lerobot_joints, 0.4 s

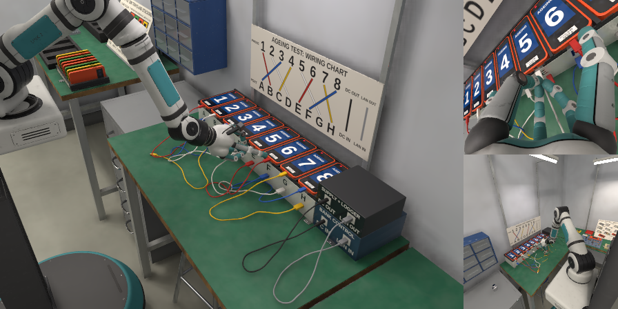R joints 38 48 108 123 39 28, 651 -289 112, 82 4 -57, -57 4 -82, 1, tips 0 -7 143, 90 -29 145, 7 6 144, -8 6 145, -89 -29 145. Torso joints 737. Base. Camera 35 -1236 861, 43 71 -57, 85 -52 -1
{"j1.pos": 37.9, "j2.pos": 48.0, "j3.pos": 108.3, "j4.pos": 122.6, "j5.pos": 39.4, "j6.pos": 28.1, "grip.pos": 1, "thumb_x.pos": 0.0, "thumb_y.pos": -7.1, "thumb_z.pos": 143.2, "index_x.pos": 89.5, "index_y.pos": -29.1, "index_z.pos": 144.7, "middle_x.pos": 7.4, "middle_y.pos": 5.7, "middle_z.pos": 144.4, "ring_x.pos": -7.6, "ring_y.pos": 5.6, "ring_z.pos": 144.7, "little_x.pos": -89.3, "little_y.pos": -29.2, "little_z.pos": 145.2, "t1.pos": 737.3, "forward.pos": 0.0, "left.pos": 0.0, "turn_left.pos": 0.0}

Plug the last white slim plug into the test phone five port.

{"j1.pos": 37.7, "j2.pos": 48.4, "j3.pos": 107.8, "j4.pos": 122.7, "j5.pos": 39.2, "j6.pos": 28.2, "grip.pos": 0, "thumb_x.pos": 0.0, "thumb_y.pos": -5.9, "thumb_z.pos": 142.5, "index_x.pos": 89.5, "index_y.pos": -29.1, "index_z.pos": 144.7, "middle_x.pos": 3.9, "middle_y.pos": 5.5, "middle_z.pos": 143.5, "ring_x.pos": -4.1, "ring_y.pos": 5.4, "ring_z.pos": 143.6, "little_x.pos": -89.3, "little_y.pos": -28.9, "little_z.pos": 144.5, "t1.pos": 737.3, "forward.pos": 0.0, "left.pos": 0.0, "turn_left.pos": 0.0}
